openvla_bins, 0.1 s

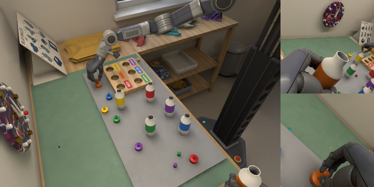R -233 -74 1024, 0 71 70, -80 41 -43, 3, tips 15 38 124, 24 56 125, 5 55 124, -10 43 56, -22 41 51. L 238 207 451, -10 -26 96, 99 -9 8, 18, tips 15 -29 124, 23 -61 124, 6 -63 125, -10 -43 56, -22 -42 51. Base. Camera 731, -1 -70 -71

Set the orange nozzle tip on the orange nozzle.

128 127 127 128 128 128 0 128 128 128 128 128 128 128 128 128 128 128 128 128 128 128 128 128 128 128 128 128 9 128 128 128 128 128 128 128 128 128 128 128 128 128 128 128 128 128 128
